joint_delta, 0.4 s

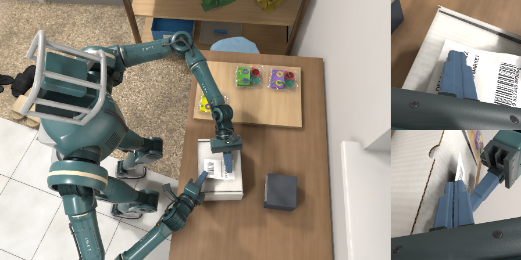R joints 24 62 -30 122 -81 36 -125, 446 -136 128, 43 83 -35, 15 32 94, 0. L joints 93 19 -104 82 -52 27 -39, 536 -107 121, 15 -81 -57, -98 -19 1, 0. Torso joints 296. Base. Camera 471 -474 1319, -5 40 -92, 100 5 -3

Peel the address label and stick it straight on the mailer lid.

R501500500499500500500515 L487494500488499500493500 B500500500
